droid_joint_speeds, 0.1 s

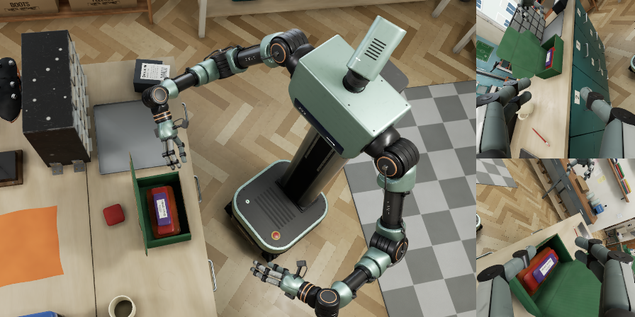R joints 12 37 96 95 -83 -33, 510 -228 231, 20 85 -48, 64 25 72, 58, tips 0 -38 145, 12 37 146, -12 37 146. L joints 12 36 96 95 -84 -33, 510 224 231, 20 -85 -48, -64 26 -72, 75, tips 0 47 145, 12 -45 147, -12 -45 147. Torso joints 859. Base. Camera 854 260 1652, -33 -24 -91, -77 63 11

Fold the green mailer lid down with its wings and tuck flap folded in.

[0.03, -0.03, -0.02, -0.04, -0.02, 0.01, 0.53, 0.000, 0.000, 0.000, 0.000, 0.000, 0.000, 0.000, 0.000, 0.000, 0.03, -0.02, -0.05, -0.01, -0.02, -0.02, 0.40, 0.000, 0.000, 0.000, 0.000, 0.000, 0.000, 0.000, 0.000, 0.000, 0.000, 0.050, 0.079, -0.36]
